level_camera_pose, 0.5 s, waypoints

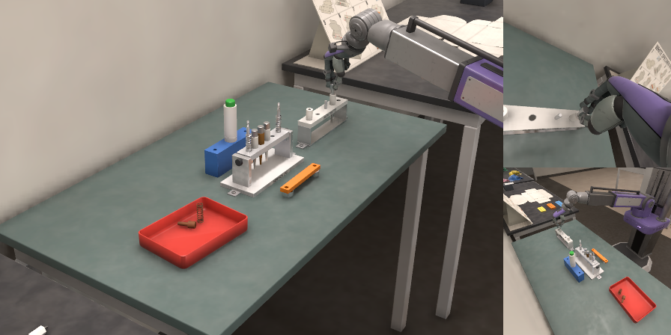R 226 695 1819, 0 100 2, -43 -2 90, 5, tips 15 39 121, 24 61 123, 6 57 122, -8 29 64, -17 31 57. Base. Camera 824, 0 47 89, 100 0 0
R557674705500600502457498590005t500500500i500500500m500500500r500500500l500500500 B500500500

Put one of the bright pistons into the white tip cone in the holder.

R557678705500600502457498590000t503522489i497486496m500491495l501500500
